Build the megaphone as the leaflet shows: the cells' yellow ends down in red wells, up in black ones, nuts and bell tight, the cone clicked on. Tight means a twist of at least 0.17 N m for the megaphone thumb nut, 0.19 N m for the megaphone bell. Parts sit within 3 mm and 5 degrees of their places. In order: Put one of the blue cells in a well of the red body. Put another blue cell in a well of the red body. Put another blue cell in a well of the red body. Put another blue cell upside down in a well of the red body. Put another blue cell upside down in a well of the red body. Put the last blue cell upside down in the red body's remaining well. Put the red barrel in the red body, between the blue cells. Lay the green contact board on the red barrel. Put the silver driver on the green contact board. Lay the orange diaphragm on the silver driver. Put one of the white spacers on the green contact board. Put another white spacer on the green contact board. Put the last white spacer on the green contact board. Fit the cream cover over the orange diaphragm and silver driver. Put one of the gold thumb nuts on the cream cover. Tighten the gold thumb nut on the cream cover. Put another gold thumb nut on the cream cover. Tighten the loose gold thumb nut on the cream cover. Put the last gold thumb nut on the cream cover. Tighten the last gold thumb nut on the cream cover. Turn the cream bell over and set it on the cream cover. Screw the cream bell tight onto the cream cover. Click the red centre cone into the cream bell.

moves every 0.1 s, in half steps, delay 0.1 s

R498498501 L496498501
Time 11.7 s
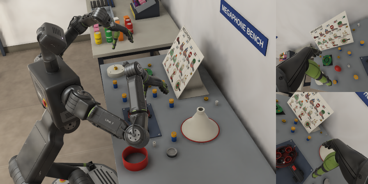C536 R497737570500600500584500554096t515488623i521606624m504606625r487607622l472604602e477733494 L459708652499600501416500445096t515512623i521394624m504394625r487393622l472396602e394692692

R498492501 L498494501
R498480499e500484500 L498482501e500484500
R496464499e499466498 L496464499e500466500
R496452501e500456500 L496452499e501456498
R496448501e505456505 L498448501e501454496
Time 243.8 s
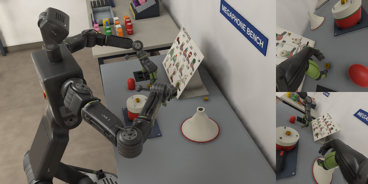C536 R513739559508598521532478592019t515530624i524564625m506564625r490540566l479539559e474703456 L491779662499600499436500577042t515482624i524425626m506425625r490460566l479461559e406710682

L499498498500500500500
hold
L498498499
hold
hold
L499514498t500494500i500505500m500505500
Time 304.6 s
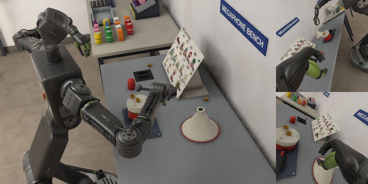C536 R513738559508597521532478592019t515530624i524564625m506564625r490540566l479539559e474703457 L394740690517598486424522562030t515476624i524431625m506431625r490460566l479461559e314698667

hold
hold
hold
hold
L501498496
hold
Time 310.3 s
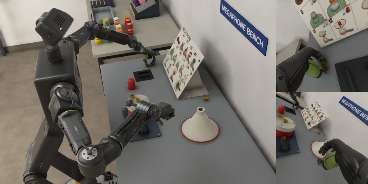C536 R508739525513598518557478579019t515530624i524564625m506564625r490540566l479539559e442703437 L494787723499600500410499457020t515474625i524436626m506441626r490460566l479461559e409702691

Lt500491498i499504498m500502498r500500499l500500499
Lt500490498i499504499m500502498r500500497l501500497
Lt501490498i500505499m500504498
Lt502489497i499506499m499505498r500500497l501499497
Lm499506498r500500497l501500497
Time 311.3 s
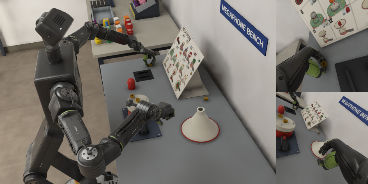C536 R508739525513598518557478579019t515530624i524564625m506564625r490540566l479539559e442703437 L494787723499600500410499457015t515470624i524437625m506442625r490460559l479460553e409702691

hold
Lr500499499l500499499
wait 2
L499470498r499499499l500499499
L498444493
L497426474t502488497i498508497r499499499
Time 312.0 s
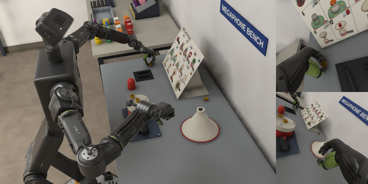C536 R508739525513598518557478579019t515530624i524564625m506564625r490540566l479539559e442703437 L494781722499600500410499457015t515470624i524437625m506442625r490458556l478458551e406700692

L495424449500498500500
L494434415500496500500t502487496
L492452392500496500500t502485496i499509498m500505498e476480506
L493462380500496500500t502483495i499510497m500506497e489486503
L494466378500494500500e500490500
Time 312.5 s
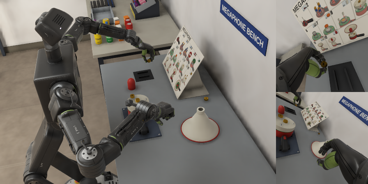C536 R508739525513598518557478579019t515530624i524564625m506564625r490540566l479539559e442703437 L492766699500600500411500454015t515470624i524438625m506442625r489457556l478458551e398694694

L492470378e511494499
L492470376498496501500m500506498e524492496
L492474378498496501500e537494493
L492472378499496502500e548494490
L492474378499494502500e562492484
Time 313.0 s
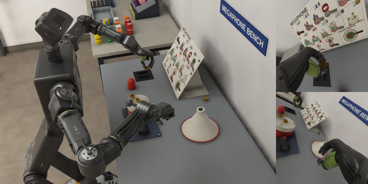C536 R508739525513598518557478579019t515530624i524564625m506564625r490540566l479539559e442703437 L491758667500600501414500450015t514470624i524438625m506442625r489457556l478458551e405692693

L492474376e572490478
L492476378500496500500e583488469
L490476377500496500500e590488460
L492476378499496502500e597486448
L492478378499494502500
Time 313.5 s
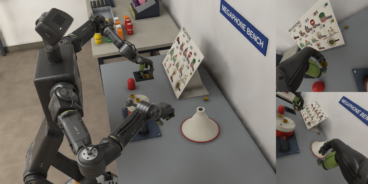C536 R508739524513598518557478579019t515530624i524564625m506564625r490540566l479539559e442703437 L489752633500600501416500446015t514470624i524438625m506442625r489457556l478458551e428689683

L492480378
L492484378500496500500
L491492379500496500500e590498404
L492504392500496500500e576504405
L494526432e546518438
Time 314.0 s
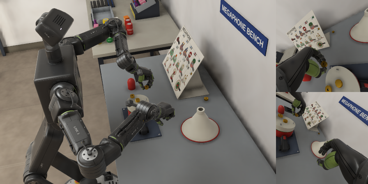C536 R508739524513597518557478579019t515530624i524564625m506564625r490540566l479539559e442703437 L488750601500600502418501442015t514470624i524438625m506442625r489457556l478458551e452688660

Re503502503 L494540469498498501500e523526469
L497528495
Lt504484495
hold
hold
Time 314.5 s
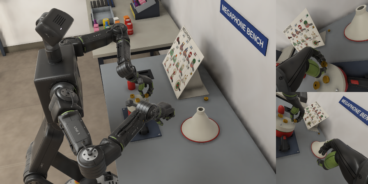C536 R508739525513597518557478579019t515530624i524564625m506564625r490540566l479539559e442703437 L487756597499600501419500441015t515470624i524438625m506442625r489457556l478458551e455692656

hold
hold
Lt502486496m500504498
Lt501489497i498508497m500503498
hold
hold
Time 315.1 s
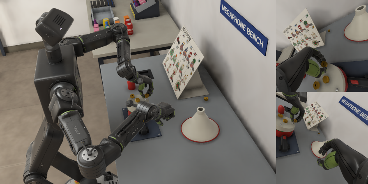C536 R508739524513597518557478579019t515530624i524564625m506564625r490540566l479539559e442703437 L487756597499600501419500441015t515470624i524438625m507442625r489457556l478458551e455692656

L497498503t502489497
L496498505
hold
hold
hold
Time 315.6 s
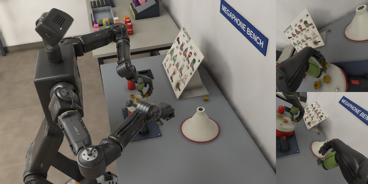C536 R508739524513597518557478579019t515530624i524564625m506564625r490540566l479539559e442703437 L487756597499600501419500441015t515470624i524438625m507442625r489457556l478458551e455692656

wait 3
L496500501
L493504502
L493508502498500499500
L493508502
L495508503498500499500
L497508503
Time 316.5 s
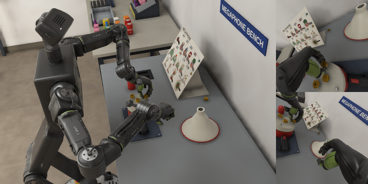C536 R508739524513597518557478579019t515530624i524564625m506564625r490540566l479539559e442703437 L486758597500600500419499442015t515470624i524438625m507442625r489457556l478458551e454694657

L498510501
L498510501
L498510499
L498508499t501488497m500504499
L498496501t502485496i499510497m499505499
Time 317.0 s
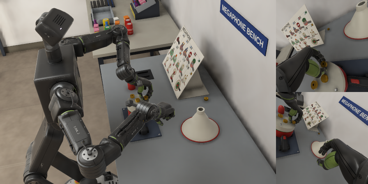C536 R508739524513597518557478579019t515530624i524564625m506564625r490540566l479539559e442703437 L486760598500600500419500441015t515470624i523438625m507442624r489457556l478458551e454695657

hold
L498498499
Li498510497m500504498
hold
hold
L498498499500520500500t503482495i498511497m500506498
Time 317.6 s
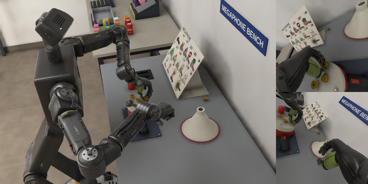C536 R508739524513597518557478579019t515530624i524564625m506564625r490540566l479539559e442703437 L486760598500600500419499441015t515470624i524438625m506442625r489457556l478458551e454695657

L498498499500544500500t504474490i497516494m500510495
L500498500498568499500t504473490m500511495e463482552
L500500500498586499500i498518494m499512495
L500498500498598499500t504473490i498517494e440478569
L500498500498604499500
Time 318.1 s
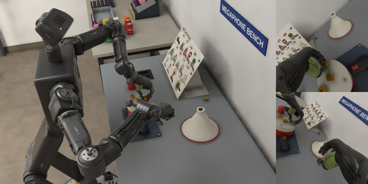C536 R508739524513597518557478579019t515530624i524564625m506564625r490540566l479539559e442703437 L487760598499600500400499504014t514470624i524438625m506443625r489457556l478458551e444691670

L498500499500596500500
L498500499500584500500e474458520
L498500499498574499500
L498500499498564501500e500454494
L498500499498554499500
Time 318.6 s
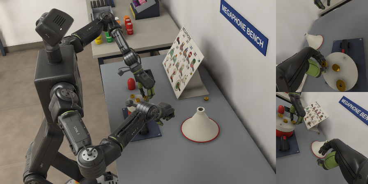C536 R508739524513597518557478579019t515530624i524564625m506564625r490540566l479539559e442703437 L487760597498600501431498572014t515470624i523438625m505443625r489457556l478458551e437680675

L498500499500548500500
L500500500500550500500e510508492
L500500500500554500500
L498498499501558498500t503472489m500509496
L498498499498564499500
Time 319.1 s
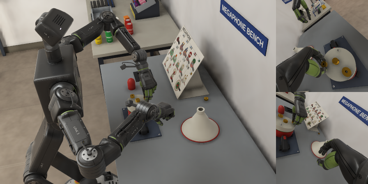C536 R508739524513597518557478579019t515530624i524564625m506564625r490540566l479539559e442703437 L487760596499600501473498596014t515470624i524438625m505444625r489457556l478458551e440684674

L498500499500580500500
L497500497500596500500e548540455
L497498497500604500500
L497498497500610500500e560516423
L496500499501610498500
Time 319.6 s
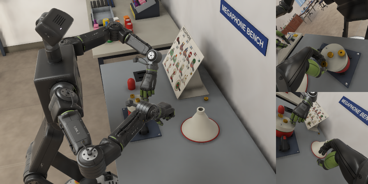C536 R508739524513597518557478579019t515530624i524564625m506564625r490540566l479539559e442703437 L487760596499600501557500582014t515470624i524438625m505444625r489457556l478458551e451694662

L496498499501610498500e553506413
L496498499501610498500
L496498501502610499500e537490417
L496498501502600499500
L496498501502590499500
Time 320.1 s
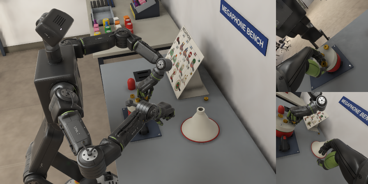C536 R508738524513597518557478579019t515530624i524564625m506564625r490540566l479539559e442703437 L487760595500600500600500497014t515469624i524438626m505444625r489457556l478458551e462694642

L496498501502570499500i497518493e512490462
L498498501502552499500
L498498501501528498500
L498498499501510498500
hold
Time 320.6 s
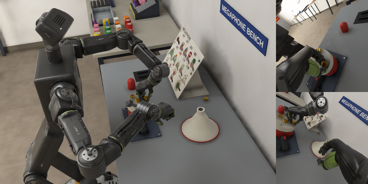C536 R508739524513597518557478579019t515530624i524564625m506564625r490540566l479539559e442703437 L486760596499600500591501459013t515469624i523438626m505444625r489457556l478458551e463692637

hold
L499496504501494498500t501479493i498514495m500507497
L500494506500482500500t500493498i499505499m500502499
L500492506500462500500t500501500i500499500m500499500
L498490506501440498500t501503500i500497500m500498500e493500527
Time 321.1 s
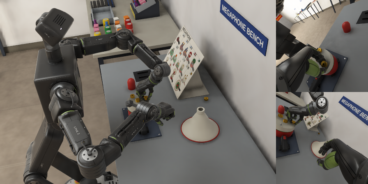C536 R508739524513597518557478579019t515530624i524564625m506564625r490540566l479539559e442703437 L486759596499600500596501472016t514471624i523437626m505442626r489457556l478458551e463693639

L499492504501414498500t502504500i500495500m500496499e486502544
L499496504500396500500t502507500i500492500m500488499r500500503l500502504e477506560
L497498503500388500500t501506500i500496500m501488499r500501504l500501503
L498496501500388500500t500501500m501493500r501502507l501502506e460502580
L498498501500386500500m501500500r500501504l501500503
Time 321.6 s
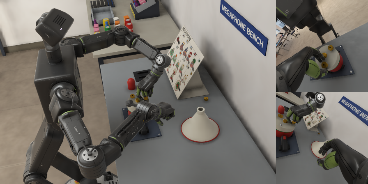C536 R508739524513597518557478579019t515530624i524564625m506564625r490540566l479539559e442703437 L486759596499600500580500560033t516478624i523430626m506429625r490459560l478460554e455694656

L499498502500386500500m500502500r500499503l500500503e442490584
L498498501500388500500t499499500r500500502l500500502
L498498501500390500500r500500502e444470561
L498498501499404498500
L498498499499422498500r500501501l501500501e471442521
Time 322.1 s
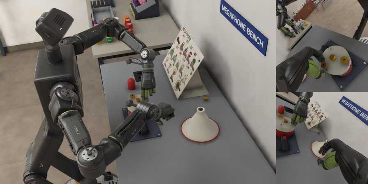C536 R508739524513597518557478579019t515530624i524564625m506564625r490540566l479539559e442703437 L487759596499600501492499600030t515476624i523431626m506431625r490459565l478460558e441688673

L498498499501432498500r500501501
L498498499500440500500
L496498499498452499500r500500501l500501501
L496498501498458499500e501462488
L495498503500458500500
